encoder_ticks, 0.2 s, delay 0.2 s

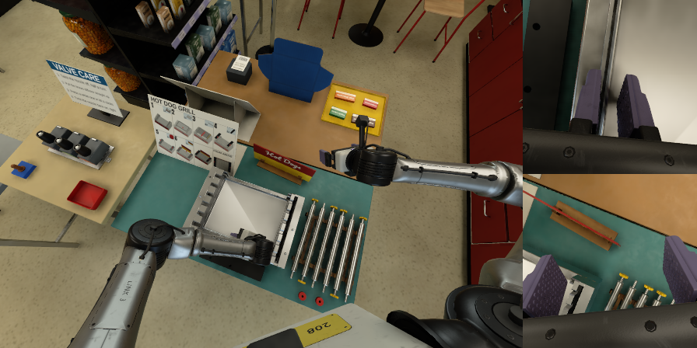R joints 40 74 -68 136 24 -68 -103, 417 -331 380, 62 -6 -79, -10 -99 0, 94. L joints 49 5 -126 92 30 -102 -11, 288 71 111, 41 51 -75, 80 -60 3, 19. Torso joints 618. Base. Head -17 69. Camera 213 -16 941, 35 -11 -93, -29 -96 0
2500,2890,1273,3590,2321,1269,881,94,2602,2109,614,3096,2391,888,1923,19,618,0,0,2048,1853,2831

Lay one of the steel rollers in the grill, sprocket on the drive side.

2415,2846,1232,3628,2193,1181,1004,54,2665,2137,638,3237,2433,805,1941,20,618,0,0,2048,1853,2831
